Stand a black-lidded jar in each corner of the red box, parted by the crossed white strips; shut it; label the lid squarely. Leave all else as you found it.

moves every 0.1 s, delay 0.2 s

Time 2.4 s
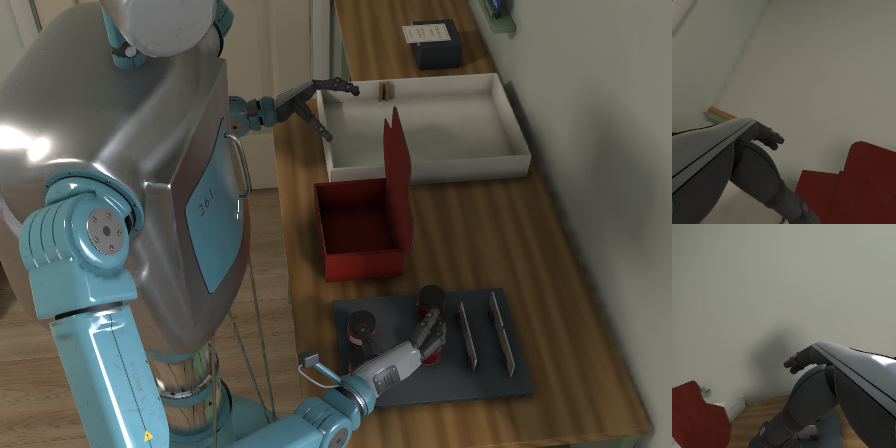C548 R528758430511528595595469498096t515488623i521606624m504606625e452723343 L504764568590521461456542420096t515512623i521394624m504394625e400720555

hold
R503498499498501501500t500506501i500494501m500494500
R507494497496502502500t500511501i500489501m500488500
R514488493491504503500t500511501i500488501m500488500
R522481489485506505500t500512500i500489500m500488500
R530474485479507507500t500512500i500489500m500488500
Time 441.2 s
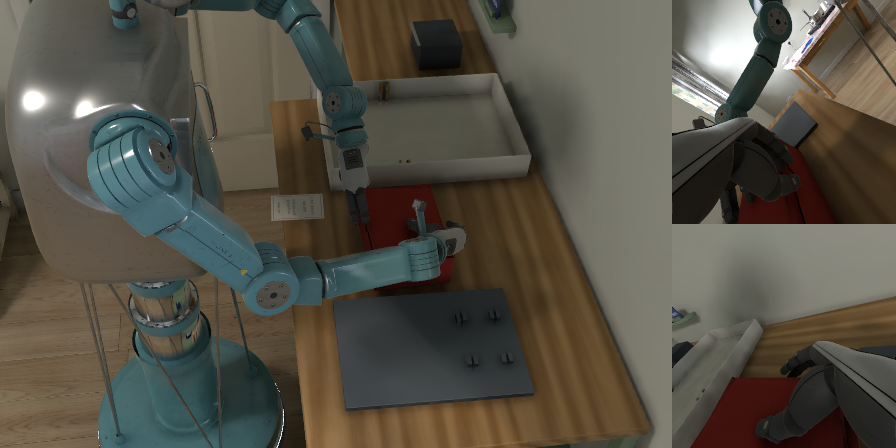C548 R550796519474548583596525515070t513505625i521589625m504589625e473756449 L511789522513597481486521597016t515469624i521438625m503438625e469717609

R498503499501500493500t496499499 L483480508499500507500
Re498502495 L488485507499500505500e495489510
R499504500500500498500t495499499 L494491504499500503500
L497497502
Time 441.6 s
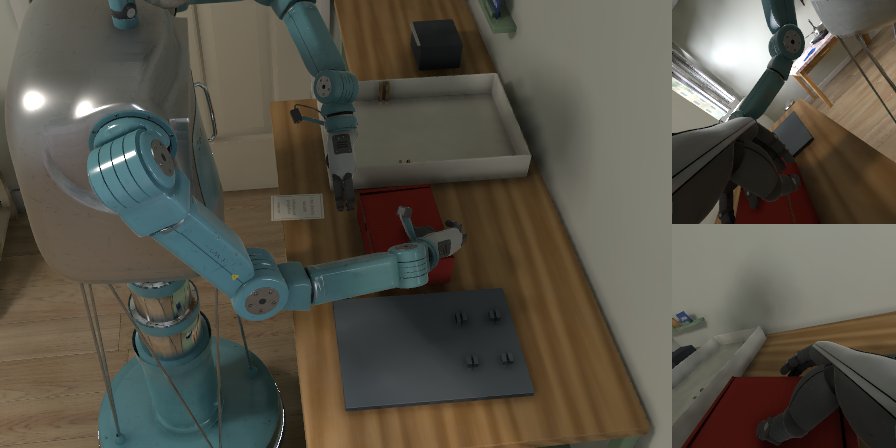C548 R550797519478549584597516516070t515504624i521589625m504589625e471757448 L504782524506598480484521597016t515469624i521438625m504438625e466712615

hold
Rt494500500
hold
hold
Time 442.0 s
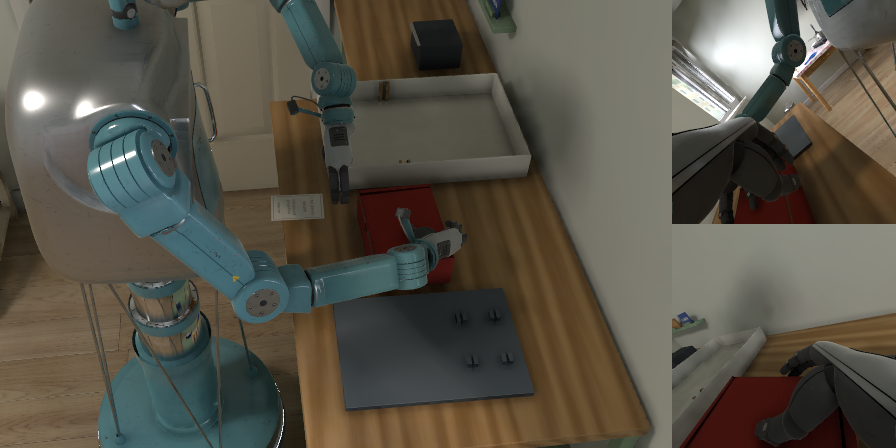C548 R550797519479549584598515516071t515504624i521589625m504589625e471757447 L503781525504598479484521596016t515469624i521438625m504438625e466711615

Rt494500500
Rt497503500i500497500m500497500 L501500499t500504500i500496500m500496500
R500500501t499509500i500491500m500492500 L504499497498498499500t500510500i500490500m500490500
R502496500t499512500i500488500m500488500e503498493 L507498494496495498500
R505487497500500499500t499512500i500488500m500496500e507496486 L513496491492491497500
R507479492500499499500t500511500i500501500m500502500e509494480 L518494487488487495500
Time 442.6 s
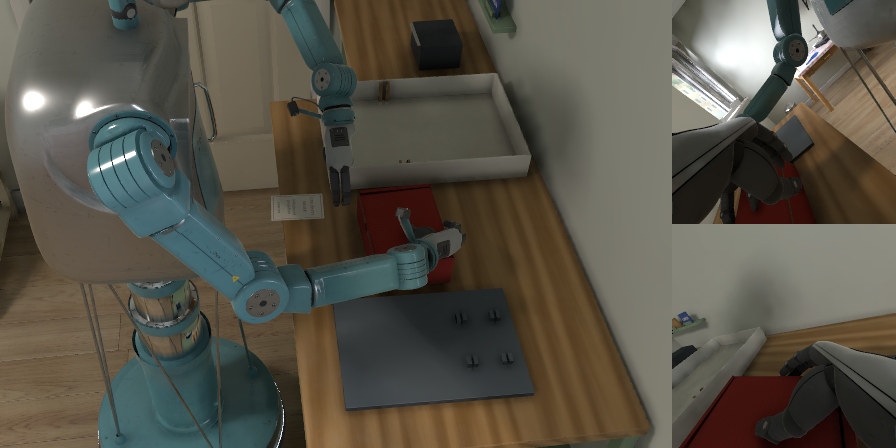C548 R550796519479550584598515516054t515512625i521580625m504582626e471757446 L505780523507597476480525595034t515477624i521429625m504429625e466712615

R508476486498497497500t500510500e511492477 L523492487485484494500
R508477482495494495500t500510500 L523490488482483494500e486527501
R507482479491490491500t500510500e511491484 L524488493480482494500e470548502
R505486478487485488500t500500499i500498500m500498500e512490487 L523488501480481494500e459557501
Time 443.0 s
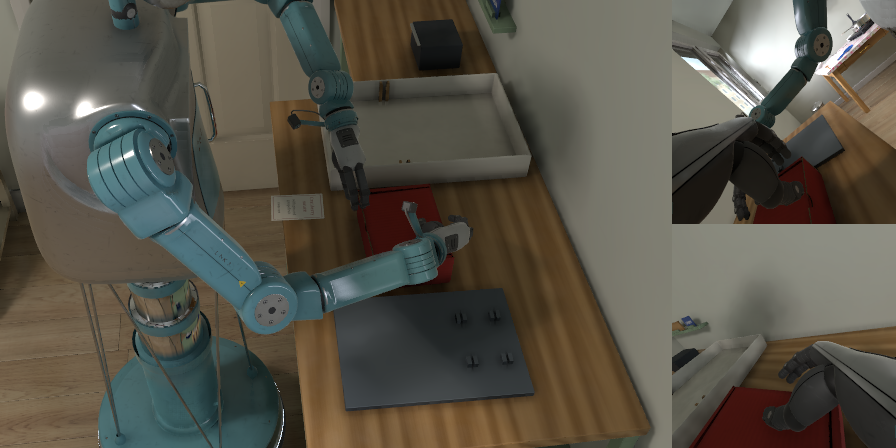C548 R553788514477553581597512519046t515523625i521582625m504585626e476754438 L514777518519590460465544583036t515479624i521428625m504428625e464717615

R505490477485482485500t501506498i499491499m500494499e515487487 L521487512479480493500e456550499
R505492477483481484500t500502500i500496500m500496500 L518488520479481493500e457540498
R504494478483480483500t500500501i500494500m500493500 L511491529480482492500e461526502
R503494480482480483500t499499501i500491500m500489500 L504495536480483492500e465514507
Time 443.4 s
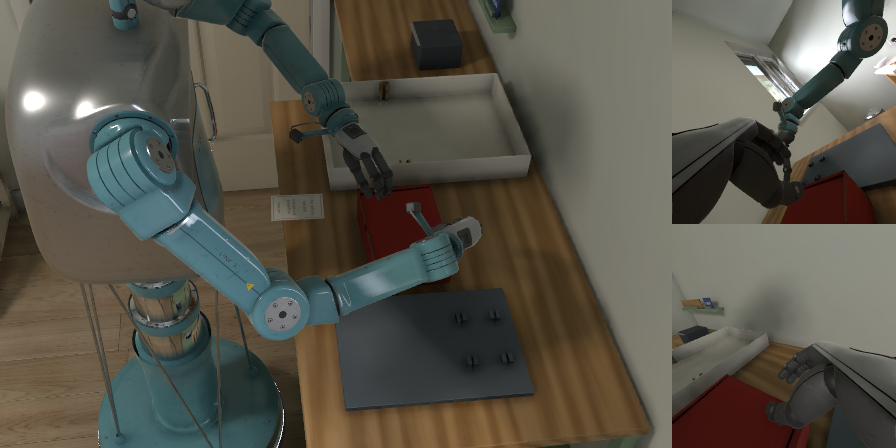C548 R555784504473573563591499541035t516529623i521576625m504581625e481749432 L523771521540573444451568555036t515479624i521428625m504428625e448736615

R503494480482480483500t500502500i500488500m500488500 L496500543483485493500
R503494479482480483500t500504500i500490500m500488500 L487505545486488494500
R503495479483480483500i500496500m500495500 L478511544490492495500
R502495479483481484500i500497500m500494500 L471516540494496497500
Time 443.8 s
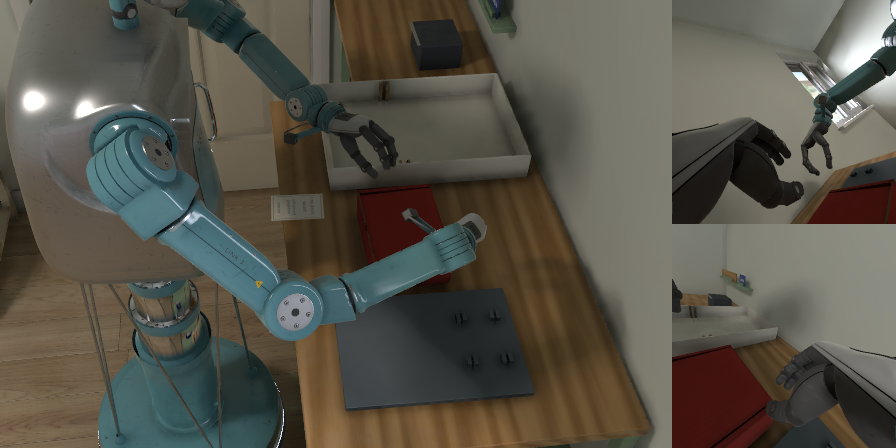C548 R557782494480592535574491566022t515529624i521565625m504568626e486743428 L522769537558554439451583526036t515479624i521428625m504428625e434739619

R502495480484482485500t500505498i500496499m500498499 L467519536497499500500
R501496483486484487500t500501500i500499500m500499500 L464521532499501502500
R501497488489488490500t500502500i500499500m500499500 L465521527501502503500
R501499492493493494500t500507498i500496499m500497499 L469519522502502503500
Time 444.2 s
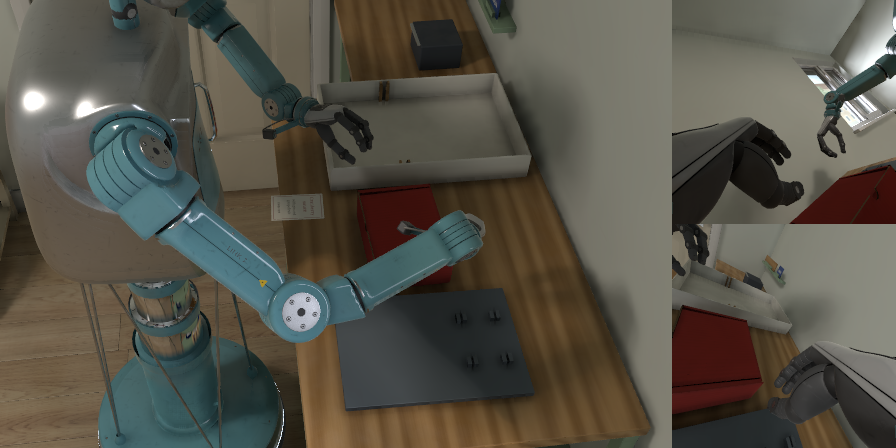C548 R558781485496599510553494585014t515534624i521561625m504564625e488739423 L509777552561549438451585520036t515479624i521428625m504428625e425734625

R500500496497496497500t500498500i500501500m500499500 L477515515502502503500
L485510510502502503500
L493505505
hold
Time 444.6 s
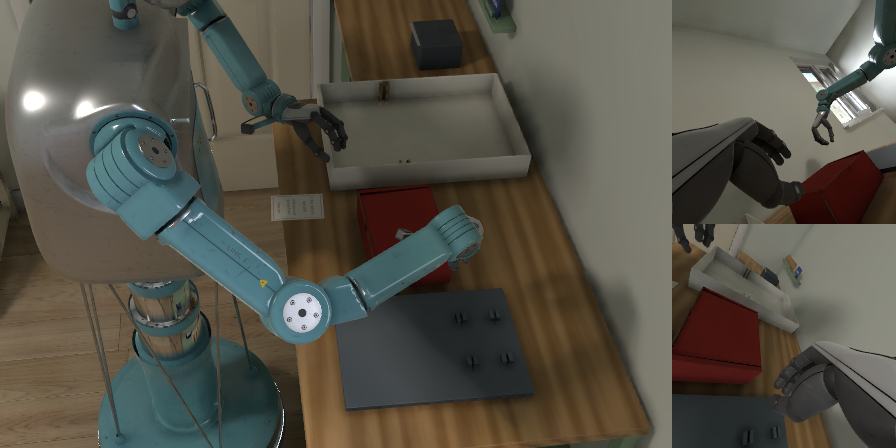C548 R559780482502600503546496589014t515533624i521562625m504562625e488738422 L498783559557553437448582523036t515479624i521428625m504428625e420730628

hold
L500500499
hold
B500499502
B498493511
B495485525
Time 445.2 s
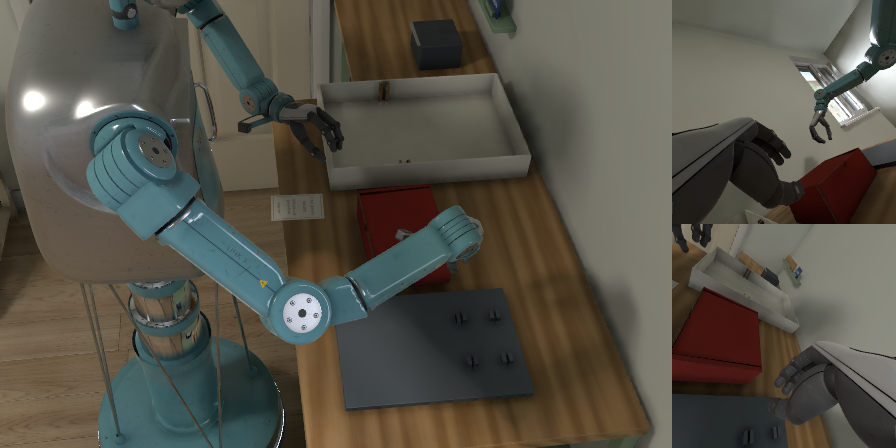C548 R559780483501600503546496589016t515531624i521563625m504563625e489738422 L497784560557554438448582524036t515479624i521428625m504428625e420729628

B492476540
B490468552
B489462562
B488458569
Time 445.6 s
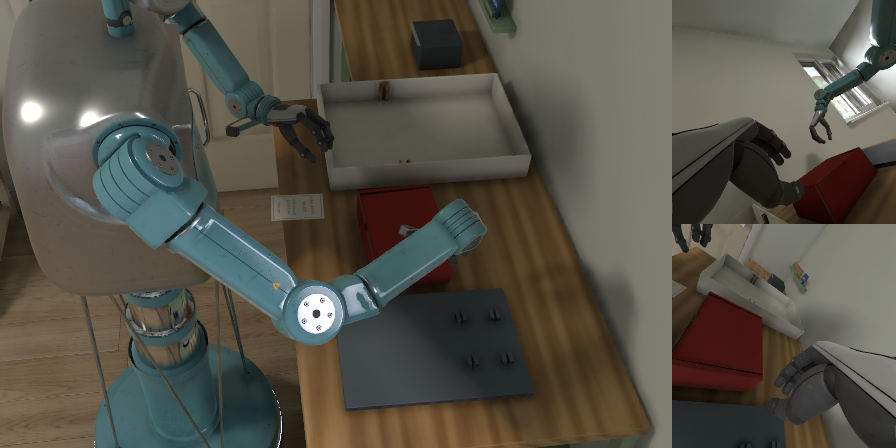C548 R558780489501600504536496593016t515531624i521563625m504563625e496738421 L489784559563554444446582518036t515479624i521428625m504428625e404729619

B487456572
B487456572
B488458569
B490462563
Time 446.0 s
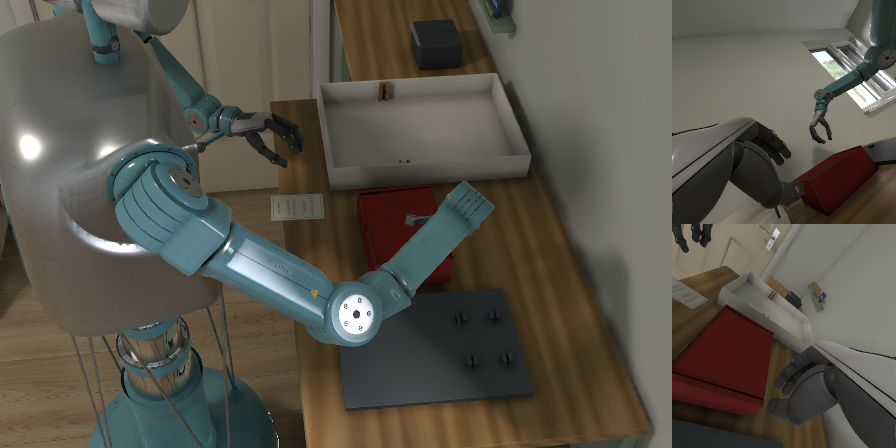C548 R556780501500600504516496599016t515531624i521563625m504563625e509738421 L473783554573554459443582506036t515479624i521428625m504428625e378729595

B491468553
B493475541
B495484527
L500500501 B497493513
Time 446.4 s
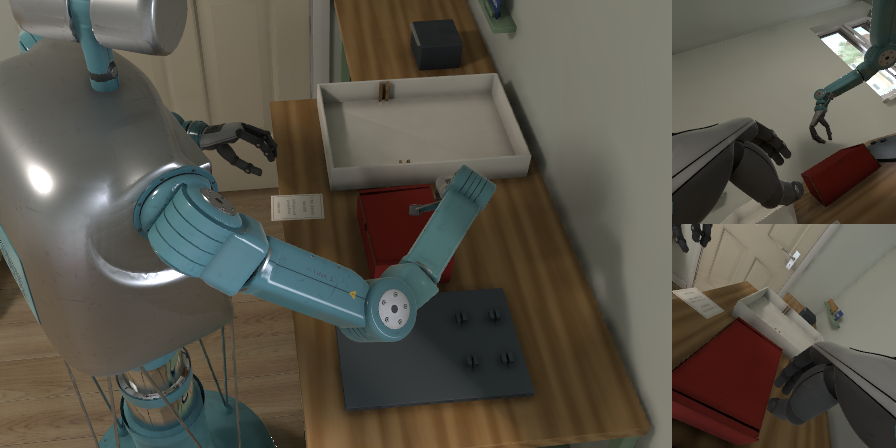C548 R553780509499600504499496600016t515531624i521563625m504563625e520738423 L463783548579554472443582496036t515479624i521428625m504428625e362729573

hold
hold
hold
hold
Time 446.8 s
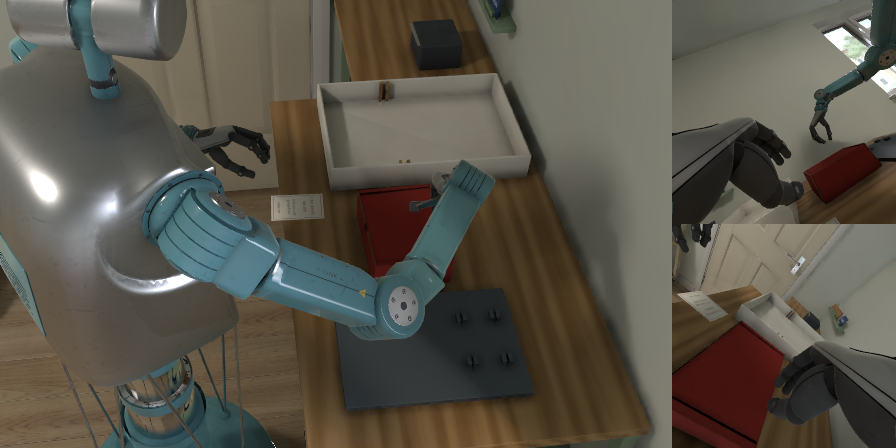C548 R552780511499600504497496600016t515531624i521563625m504563625e521738423 L461783548580554473443582495036t515479624i521428625m504428625e360729570

hold
hold
L500506500
L501514501
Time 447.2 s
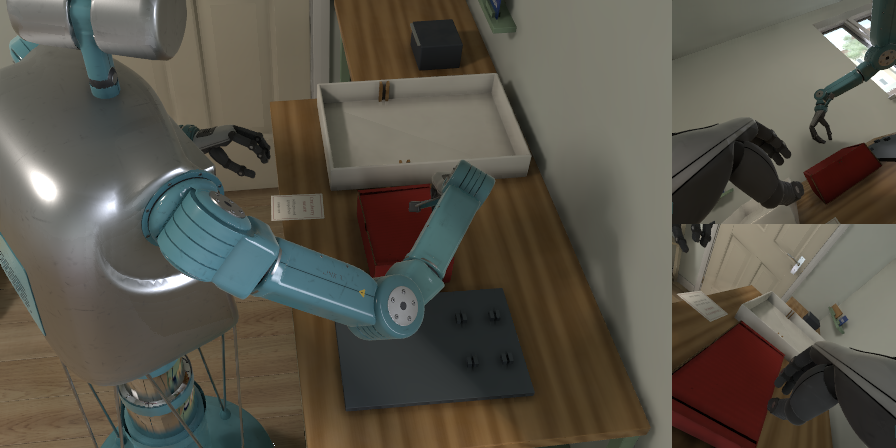C548 R552780511499600504497496600016t515531624i521563625m504563625e521738423 L461783548580554473443582495036t515479624i521428625m504428625e360729570

L503526501
L504536502
L504542502
L504542502500501500500
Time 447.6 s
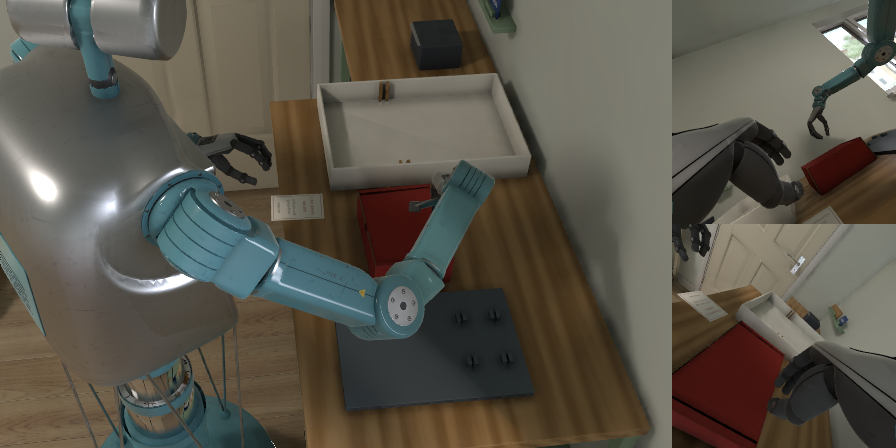C548 R552780511499600504497496600016t515531624i521563625m504563625e521738423 L462793548580554473443582495036t515479624i521428625m504428625e364736567

L504538501
L505533501
L507525501
L509517501
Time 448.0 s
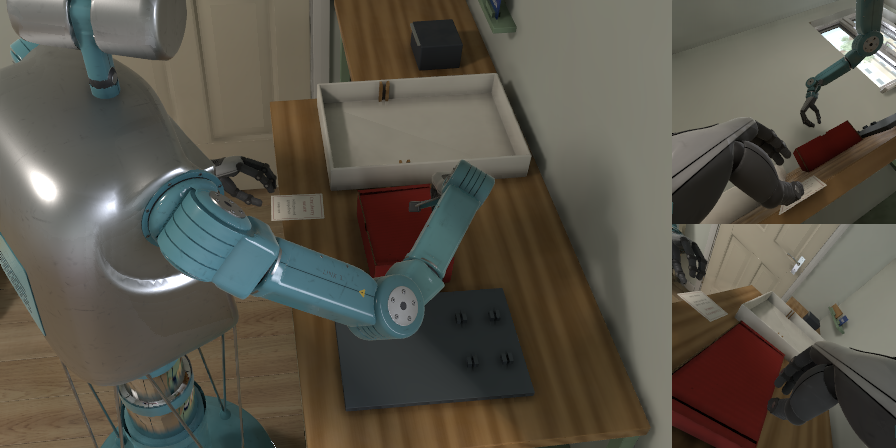C548 R552780511499600504497496600016t515531624i521563625m504563625e521738423 L464809549580553472444582495036t515479624i521428625m504428625e374746561

L511509501
L513504501
L512501501
L511500501
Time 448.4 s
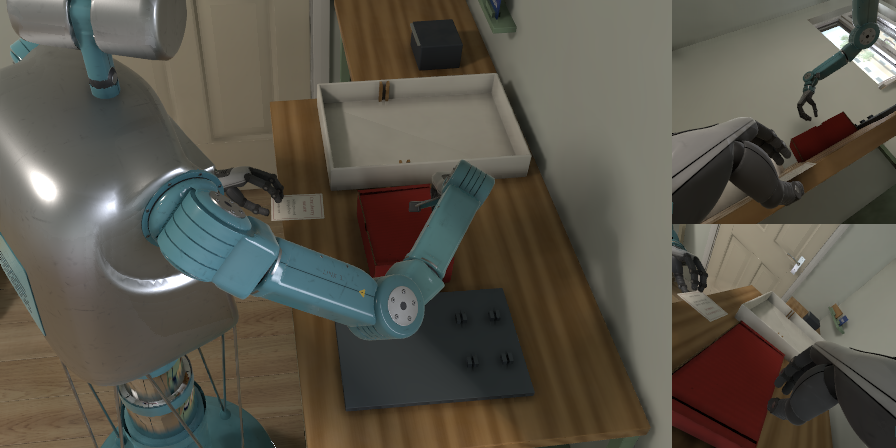C548 R552780511499600504497496600016t515531624i521563625m504563625e521738423 L468814549580553472443582495036t515479624i521428625m504428625e380750558

L507500501
L505499501
hold
hold
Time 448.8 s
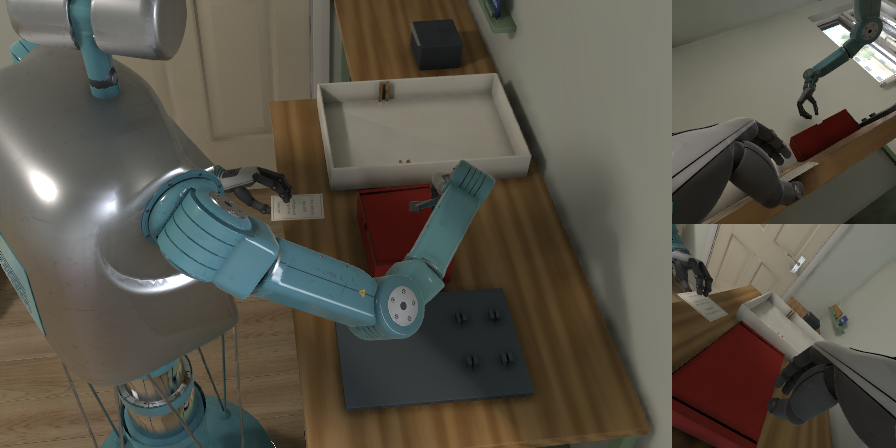C548 R552780511499600504497496600016t515531624i521563625m504563625e521738423 L472814550580554472443582495036t515479624i521428625m504428625e382750558

hold
L499500500t500495500i500503500m500505500
L498500499
L498499499i500503500m500505500
L498498500t500497500i500503500m500505500
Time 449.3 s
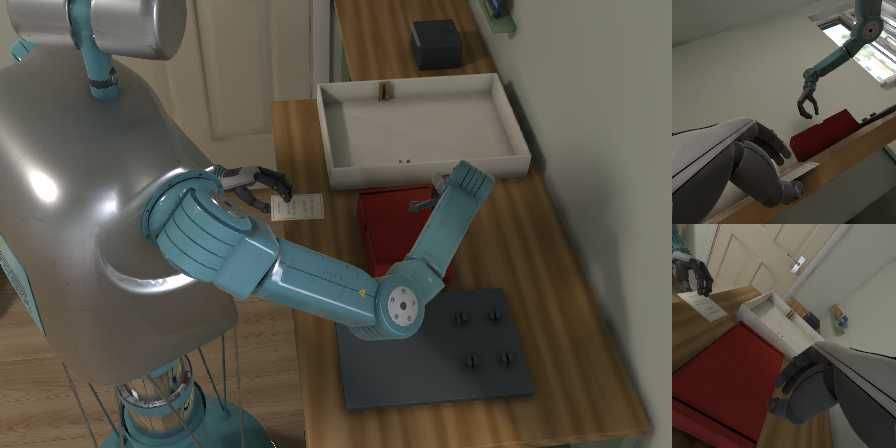C548 R552780511499600504497496600016t515531624i521563625m504563625e521738423 L472813550580554472443582495030t515475624i521430625m504431625e382750558

L498498500t500497500i500503500m500505500
L498498500i500503500m500505500
Lt500497500i500503500m500505500
L499498500t500497500i500503500m500505500
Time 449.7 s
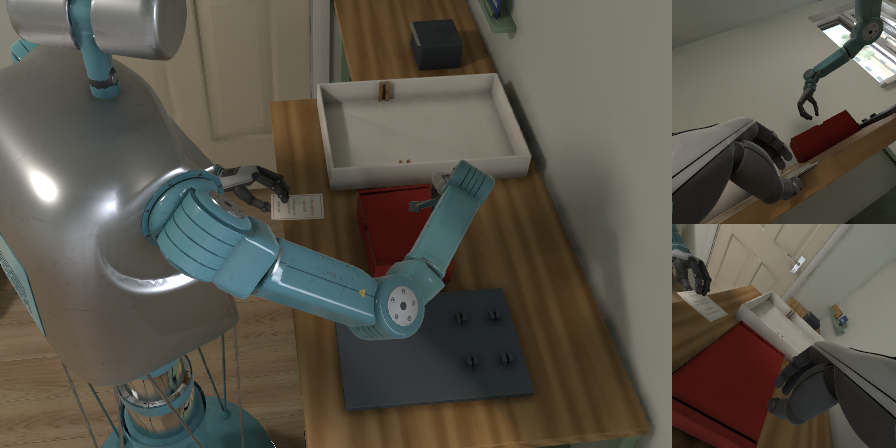C548 R552780511499600504497496600016t515531624i521563625m504563625e521738423 L471813549580554472443582495021t515472624i521434625m504437625e381750558

Lt500497500i500503500m500505500
L500498500t500497500i500503500m500505500
Lt500497500i500503500m500505500
L500499500t500497501i500503501m500505500
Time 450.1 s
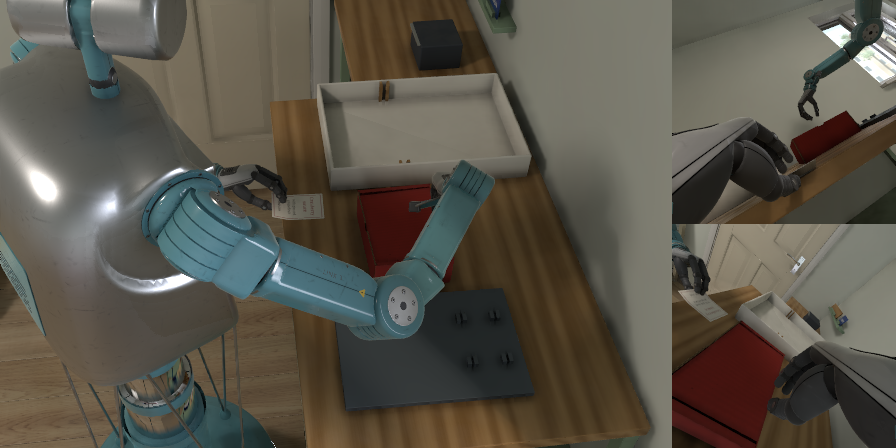C548 R552780511499600504497496600016t515531624i521563625m504563625e521738423 L471812549580554472443582495013t515469624i521437625m504443625e380749559

L499500500t500496501i500503501m500505500
L499501500t500495500i500505500
L499502500t500494500i500507500
Lt500494500i500506500
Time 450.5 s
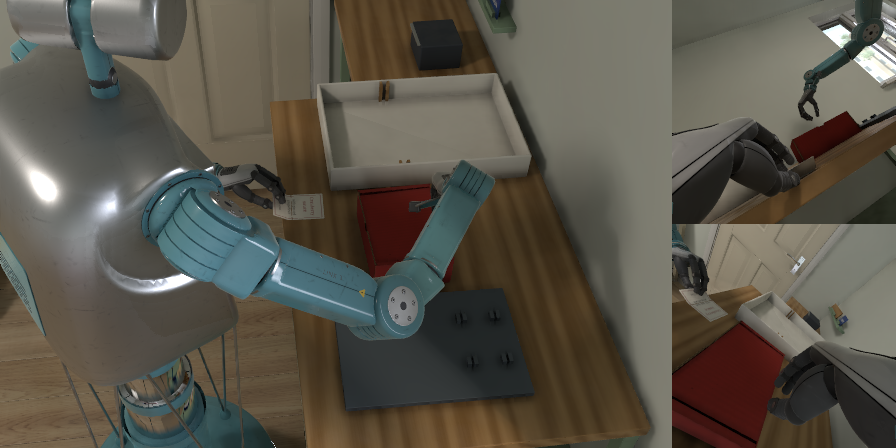C548 R552780511499600504497496600016t515531624i521563625m504563625e521738423 L470812550580554473443582495004t515464625i521441626m504449626e380749559

Lt500494499i500506499
Lt500496498i500502498m500503498
Lt501493497i500503498m500505497
Lt501489496i499504498m500506497
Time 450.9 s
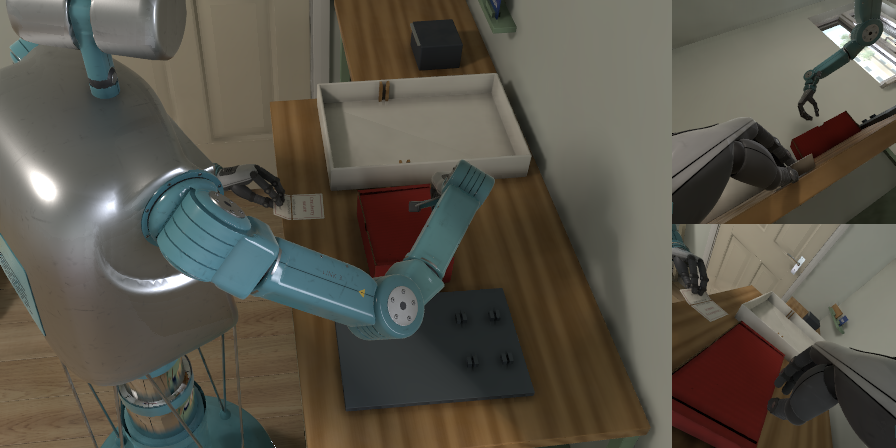C548 R552780511499600504497496600016t515531624i521563625m504563625e521738423 L470812549580554472443582495000t515461625i521448625m504448626e380749559

hold
hold
Lt501491497
hold
L500500501
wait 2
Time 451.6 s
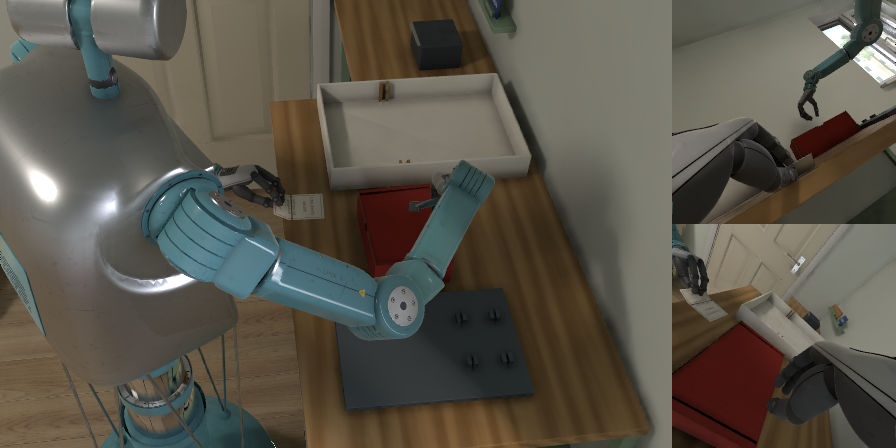C548 R552780511499600504497496600016t515531624i521563625m504563625e521738423 L470812549580554472443582495000t515460624i520448624m504448626e380749559

L500500501500500502500
L500499501500500504500
L501498501499500506500
L502497501499500508500
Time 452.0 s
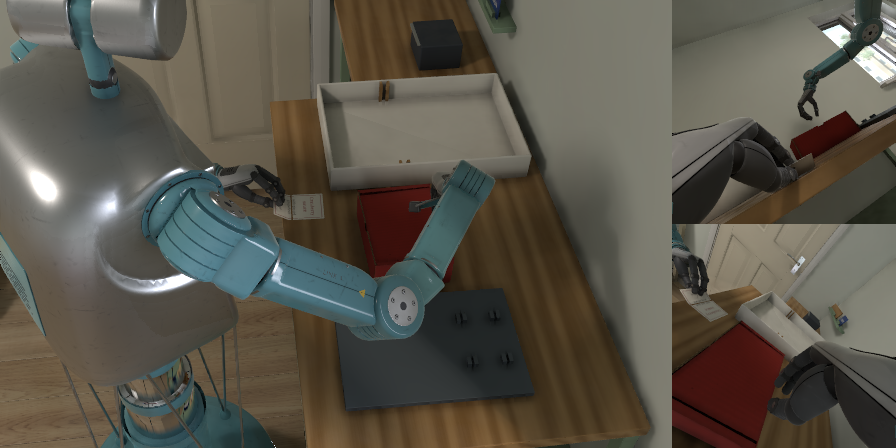C548 R552780511499600504497496600016t515531624i521563625m504563625e521738423 L470812549579555472442581496000t515460624i520448624m504448626e379748560

L502497501499499509500e494487512
L502496501499499509500
L502495501500500507500
L501494501
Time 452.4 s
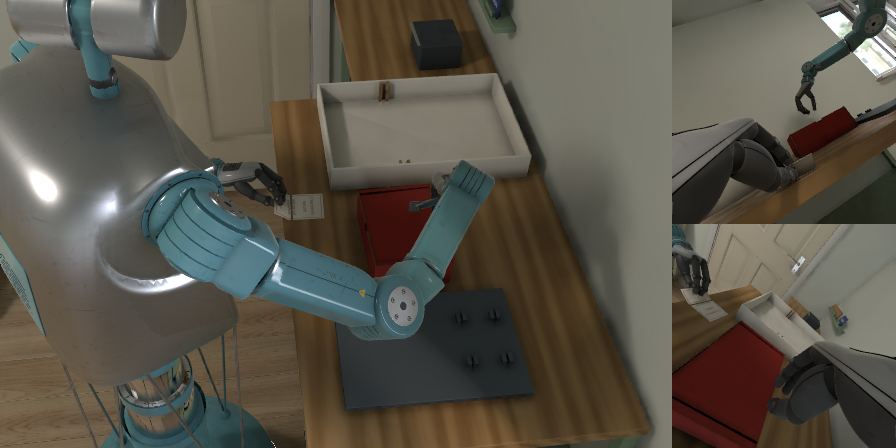C548 R552780511499600504497496600016t515531624i521563625m504563625e521738423 L471811550572563472433574494000t515460624i520448624m504449626e377744564

L501493501500500501500
L502492501
L503490501
L503489501
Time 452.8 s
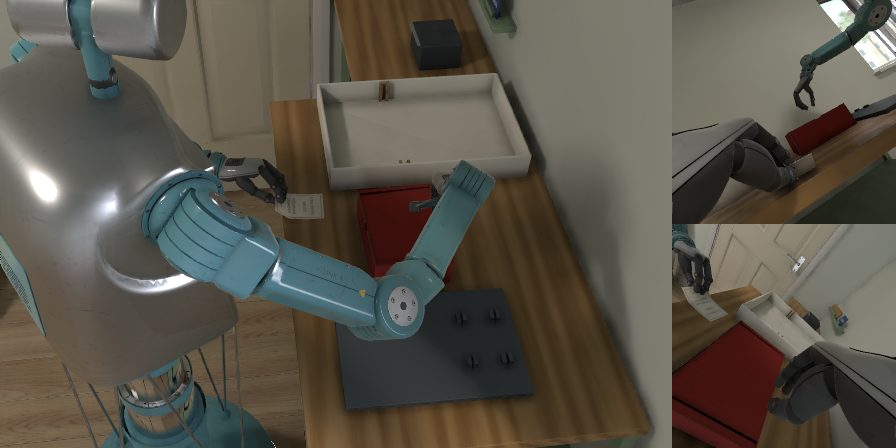C548 R552780511499600504497496600016t515531624i521563625m504563625e521738423 L472809550569567472430571494000t515460624i520448624m504449626e375742566

L504487501t500491497i500503499m501506497
L505485501
L506482501
L507479501
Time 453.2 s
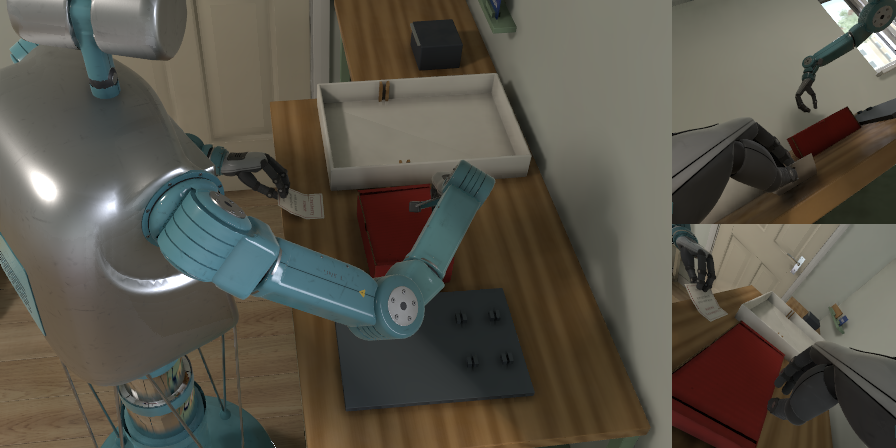C548 R552780511499600504497496600016t515531624i521563625m504563625e521738423 L473805550569567472429571494000t515460624i521448625m504449626e374740567

L509477500
L509475501
L508473500
L507472500
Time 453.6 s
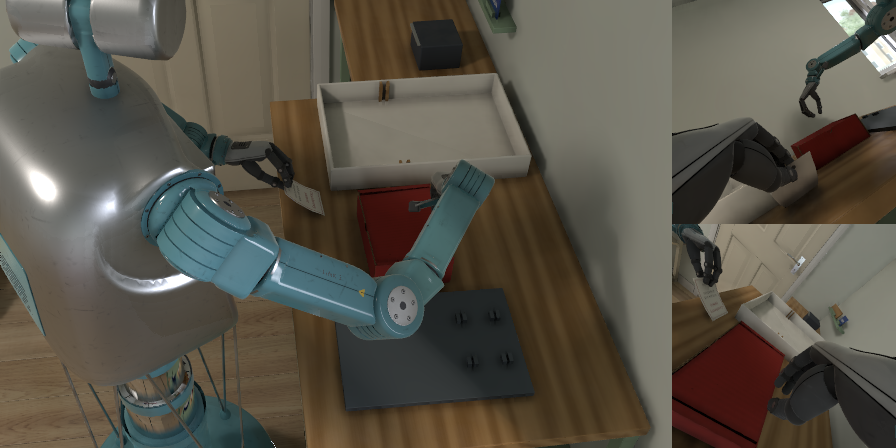C548 R552780511499600504497496600016t515531624i521563625m504563625e521738423 L476796550569567472430571494000t515460624i521448625m505450625e372736570

L506478500
L504485501
hold
L501497500
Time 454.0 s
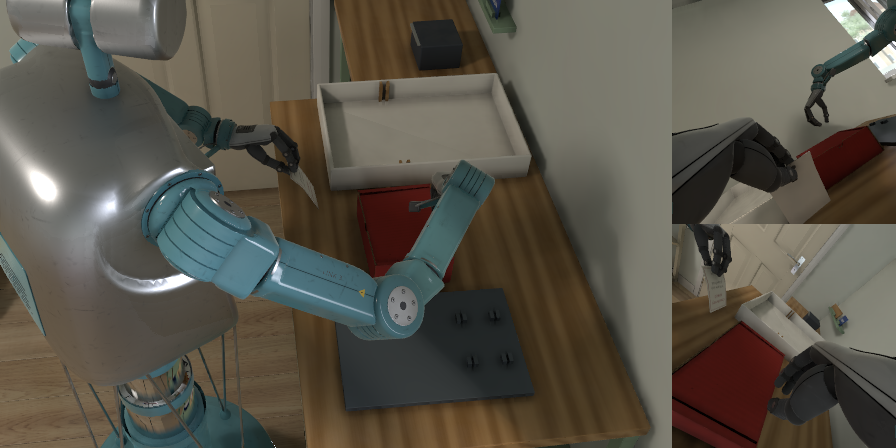C548 R552780511499600504497496600016t515531624i521563625m504563625e521738423 L479786550569567472429571494000t515460624i521448625m505450625e370733571

hold
hold
L500501500
L501499499
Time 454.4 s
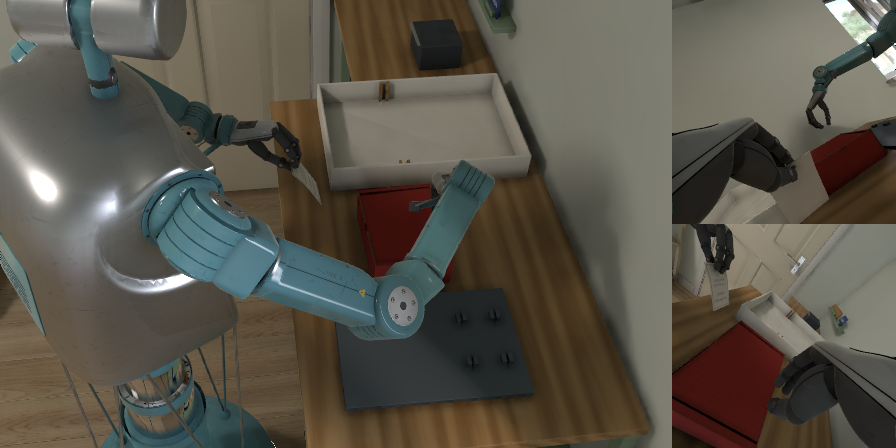C548 R552780511499600504497496600016t515531624i521563625m504563625e521738423 L479785551569566472430571494000t515460624i521448625m505450625e370733571

L502494498500500499500
L506487497
L510480495501501498500
L518476490502501496500
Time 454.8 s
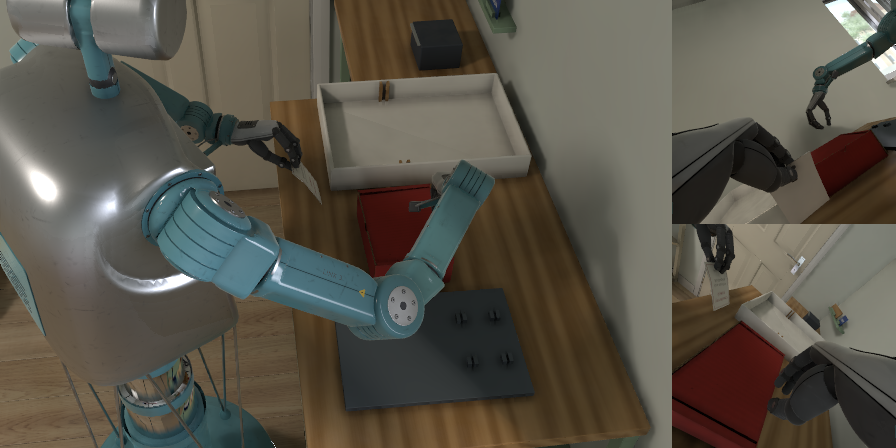C548 R552780511499600504497496600016t515531624i521563625m504563625e521738423 L480783550570566472430571494000t515460624i521448625m505450625e370732571

L526476485502500495500
L534480480502500495500
L540485477502501495500
L543491476502501496500
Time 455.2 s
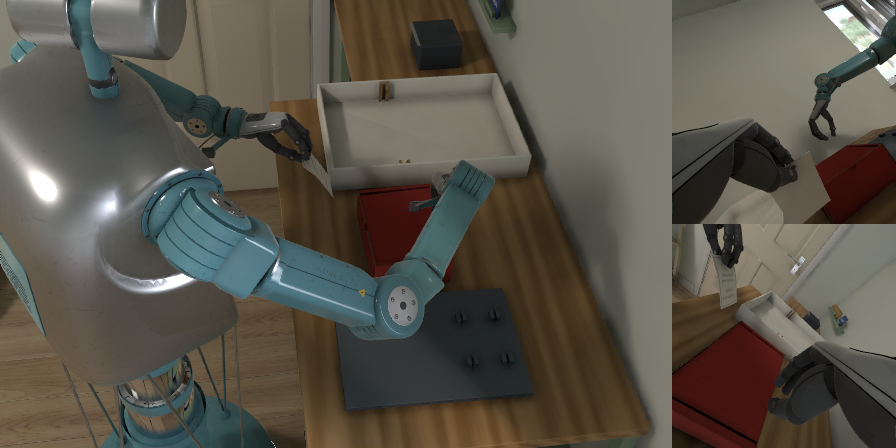C548 R552780511499600504497496600016t515531624i521563625m504563625e521738423 L491773544573562473435576497000t515460624i521448625m505450625e374737569

L543494476501500496500
L541498476501500497500
L540501478501500497500
L539502479
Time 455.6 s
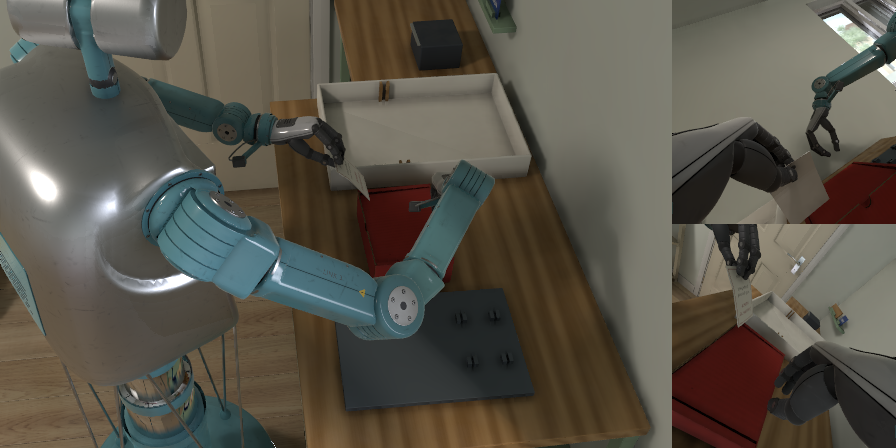C548 R552780511499600504497496600016t515531624i521563625m504563625e521738423 L507770536576559474438579499000t515460624i521448625m505450625e389747562

L539503478501500498500
L536503479501500498500
L532502482501500498500
L525501487
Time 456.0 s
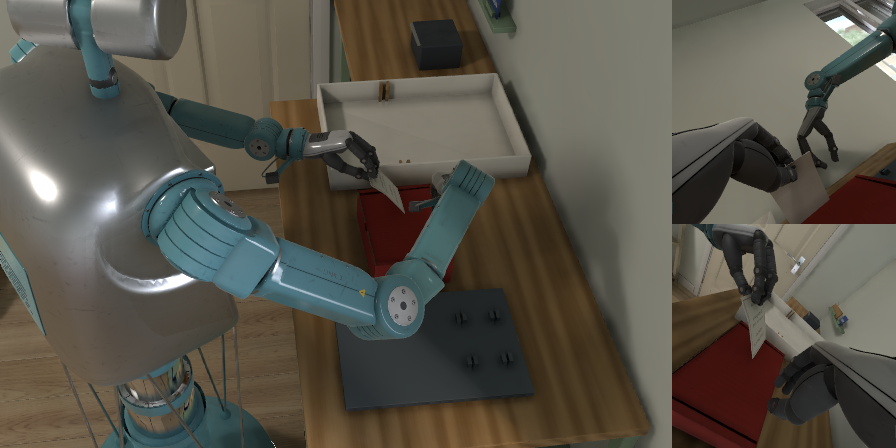C548 R552780511499600504497496600016t515531624i521563625m504563625e521738423 L523771527578557474441581500000t515460624i521448625m505450625e405751554

L517502490
L509501495
L504500498
hold
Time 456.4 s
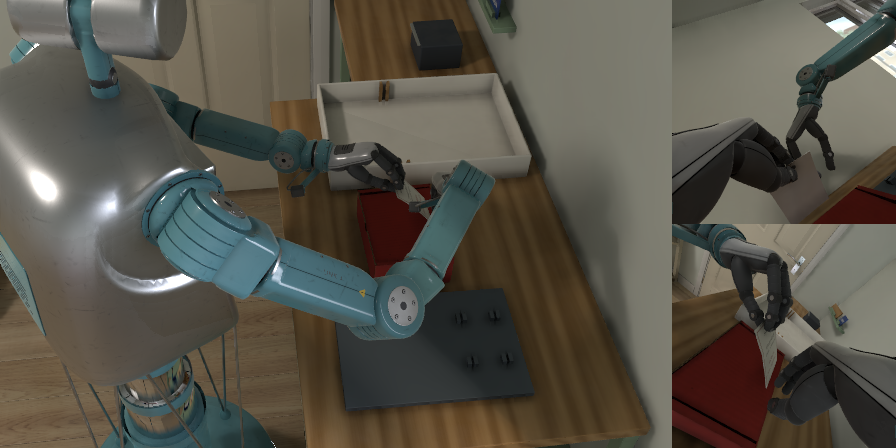C548 R552780511499600504497496600016t515531624i521563625m504563625e521738423 L533771522579556474442581500000t515460624i521448625m505450625e413751550

L500500500
hold
hold
L500503500e501499502
L500508500500499500500e502499500
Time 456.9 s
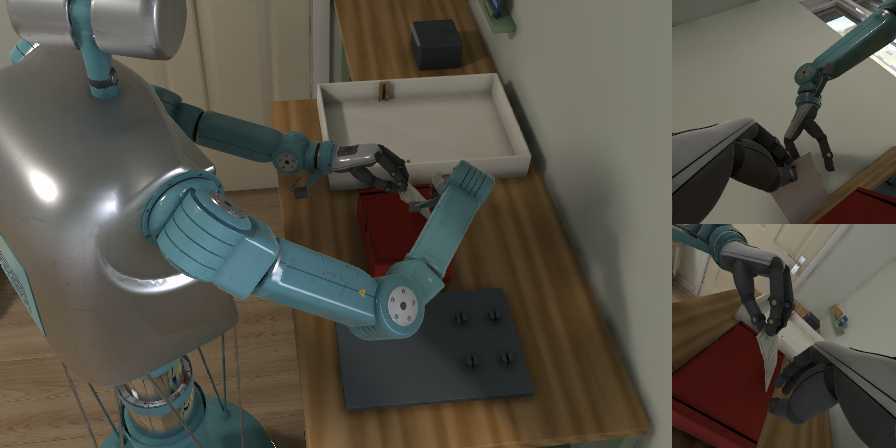C548 R552780511499600504497496600016t515531624i521563625m504563625e521738423 L533771522579556474442581500000t515460624i521448625m505450625e413751550

R499501502 L499513500499498500500
R498503505 L498517499
R497506510 L496519499499499501500
R496507515 L493518499499499502500
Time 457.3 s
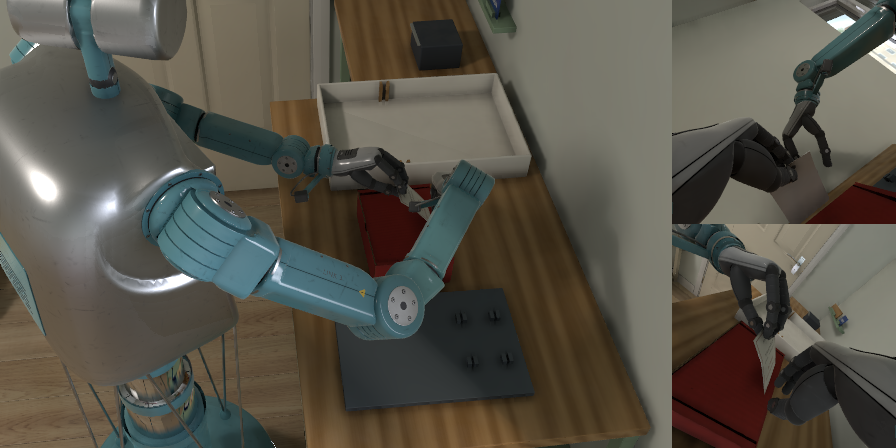C548 R552781511499600504497496600016t515531624i521563625m504563625e521738424 L533775522579556475442581499000t515460624i521448625m505450625e414751549

R495508517 L491516499499500504500
R494509518 L491515499499500504500
R494509517 L493513499499500505500
R494509516500501499500 L495513499499500505500
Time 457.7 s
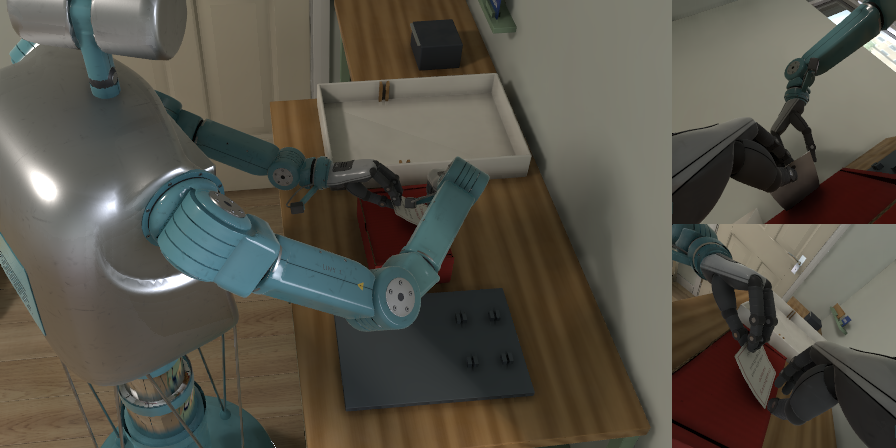C548 R550784517499600504497496600016t515531624i521563625m504563625e519739430 L530782521577558475439579498000t515460624i521448625m505450625e412752548

R496506513 L497509500500500504500
R498504508 L498506500
R499502504 L499503500500500501500
hold
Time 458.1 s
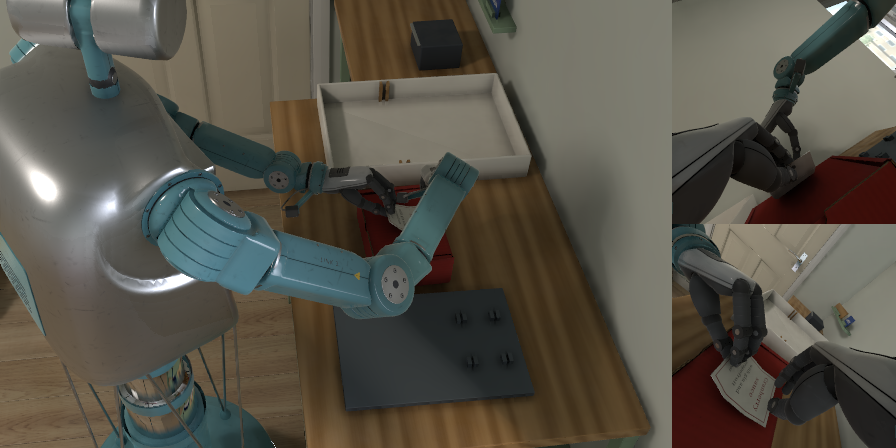C548 R548787523500600504498496600016t515531624i521563625m504563625e518739435 L528787521574563475435576497000t515460624i521448625m505450625e411753547

L500500500
hold
hold
hold
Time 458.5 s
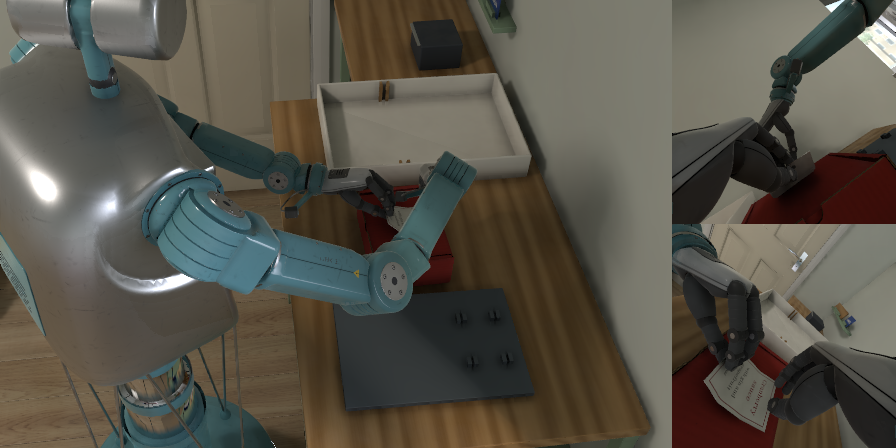C548 R548787524500600504498496600016t515531624i521563625m504563625e518739435 L528788521573563475434575497000t515460624i521448625m505450625e411753547

L500501500500501500500
R500502500 L500504500500502500500
R500504500 L500507500500502500500
R500508500 L499509500
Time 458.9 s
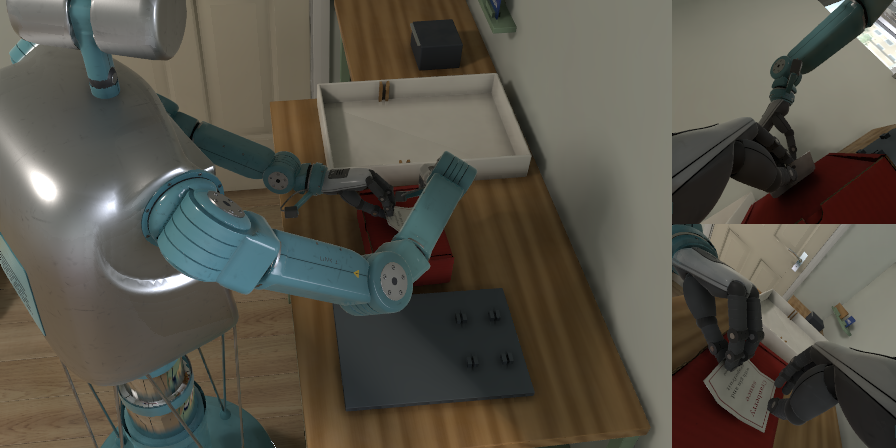C548 R548787524500600504498496600016t515531624i521563625m504563625e518739435 L528788521573563474434575497000t515460624i521448625m505450625e412752548

R500512500 L499508500
R499513500 L499507500
R499512500 L499505500
R500510500
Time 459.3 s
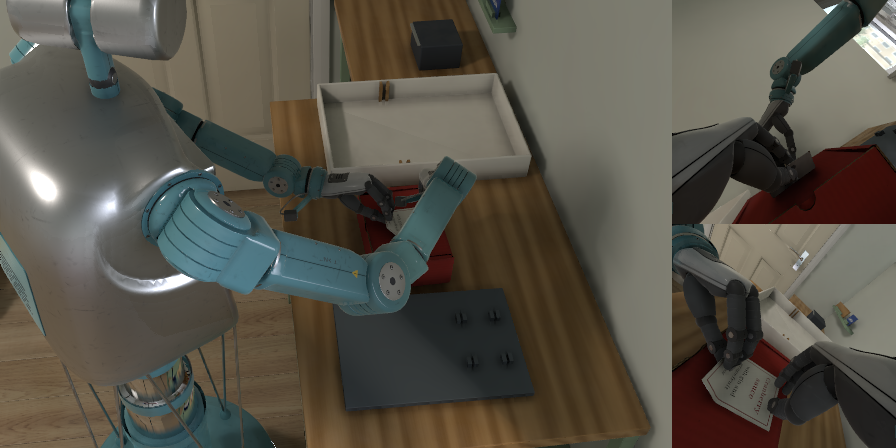C548 R548792524500600504498496600016t515531624i521563625m504563625e517740436 L527792521573563473434575498000t515460624i521447625m505450625e413752549

R500507500
R501505500
hold
hold
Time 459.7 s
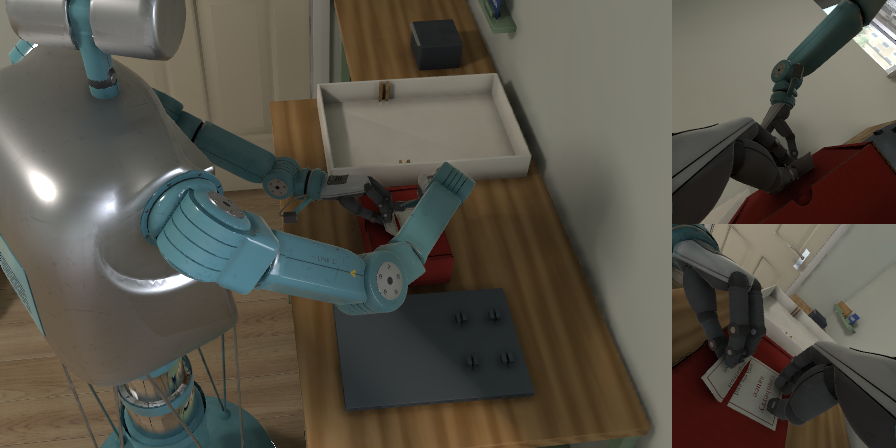C548 R548794524500600504498496600017t516531624i521563625m504563625e516740436 L527792520573563473434575498000t515460624i521448625m505450625e413752548

hold
R499499500t498501501 L501500500t500495499i500502500m500503499
R498494500 L502498501t501500500i500501500m500501500
R492492499 L503497500t500501500i500499500m500499500
R486493497t500500499 L503497500t500502500i500498500m500498500
